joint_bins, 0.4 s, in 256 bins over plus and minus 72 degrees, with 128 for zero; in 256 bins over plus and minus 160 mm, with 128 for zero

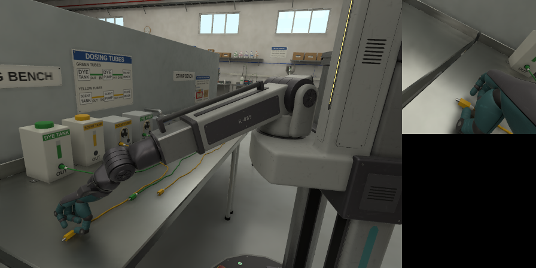R joints -32 72 76 -28 -39 68, 623 314 16, 7 25 -97, 97 -26 0, 13, tips 17 26 104, 17 70 105, 6 36 87, -8 31 78, -18 32 70. Torso joints 682. Base. Camera 253 773 443, 9 -96 -27, -99 -11 6

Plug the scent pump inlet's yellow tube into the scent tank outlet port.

128 125 135 126 131 130 33 128 128 128 128 128 128 128 128 128 128 128 128 128 128 128 128 128 128 128
